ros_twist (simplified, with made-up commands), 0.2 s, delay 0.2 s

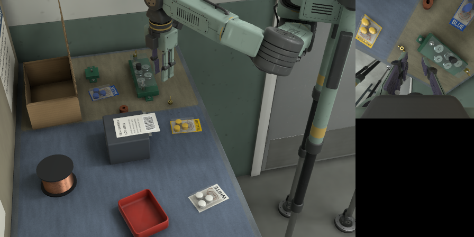R 590 200 95, 0 0 -100, 90 -43 0, 33. Base. Camera 213 1277 895, 22 -72 -66, -96 -29 0

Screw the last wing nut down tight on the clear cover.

twist: {linear: {x: -0.056, y: 0.052, z: -0.095}, angular: {x: 0.00, y: -0.03, z: 1.31}}
gripper: {position: 0.033}
cmd_vel: {linear: {x: 0.000, y: 0.000}, angular: {z: 0.00}}
